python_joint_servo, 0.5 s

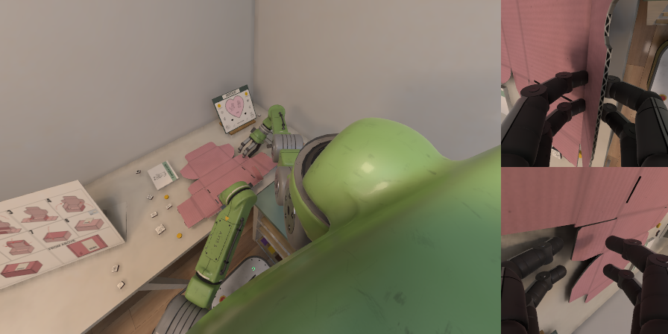R joints 42 42 21 16 83 -127 -91, 545 -415 44, 15 68 -72, -14 74 66, 45, tips 19 -30 147, 18 31 147, -18 30 147, -18 -30 146. L joints -64 -18 65 62 16 -116 98, 368 -171 78, 44 -4 -90, -90 -1 -44, 0, tips 18 11 143, 18 -2 144, -18 -3 144, -18 9 144. Torso joints 739. Base. Head -41 54. Camera 88 -51 736, 43 -38 -82, -66 -75 0
right.servo_j([0.737, 0.739, 0.366, 0.287, 1.453, -2.222, -1.589])
right.gripper.move(0.045)
right.move_thumb(0.019, -0.030, 0.147)
right.move_index(0.018, 0.031, 0.147)
right.move_middle(-0.018, 0.030, 0.147)
right.move_ring(-0.018, -0.030, 0.146)
left.servo_j([-1.116, -0.307, 1.136, 1.076, 0.281, -2.023, 1.713])
left.gripper.move(0.000)
left.move_thumb(0.018, 0.011, 0.143)
left.move_index(0.018, -0.002, 0.144)
left.move_middle(-0.018, -0.003, 0.144)
left.move_ring(-0.018, 0.009, 0.144)
torso.move(0.739)
base.move(0.000, 0.000, 0.000)
head.move(-0.721, 0.951)

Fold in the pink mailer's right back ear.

right.servo_j([0.736, 0.736, 0.342, 0.306, 1.432, -2.194, -1.611])
right.move_thumb(0.018, -0.031, 0.146)
left.servo_j([-1.116, -0.304, 1.134, 1.072, 0.282, -2.023, 1.715])
left.move_thumb(0.019, -0.005, 0.136)
left.move_index(0.018, 0.025, 0.126)
left.move_middle(-0.018, 0.024, 0.126)
left.move_ring(-0.018, -0.019, 0.128)
